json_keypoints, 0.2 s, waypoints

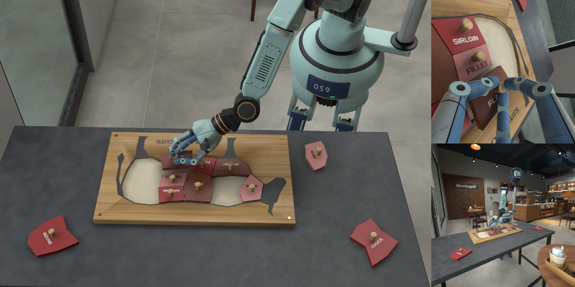R 589 -350 62, 46 -68 -57, -57 -72 40, 11, tips 0 -16 147, 9 5 144, -13 8 147. Base. Camera 1480 77 1194, -64 -22 -74, -33 95 0
{"arm": {"points": [533.5, -268.6, 130.6, 597.4, -339.2, 55.9, 579.7, -361.8, 68.6], "thumb": [0.0, -15.6, 146.9], "index": [9.1, 5.0, 144.4], "middle": [-12.9, 7.8, 147.1]}, "base": [0.0, 0.0, 0.000]}

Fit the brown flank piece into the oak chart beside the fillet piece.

{"arm": {"points": [534.0, -269.0, 122.0, 594.6, -344.4, 50.3, 583.2, -358.6, 58.4], "thumb": [0.0, -7.7, 143.8], "index": [8.7, 4.2, 144.2], "middle": [-5.7, -1.9, 142.1]}, "base": [0.2, -0.2, 0.000]}
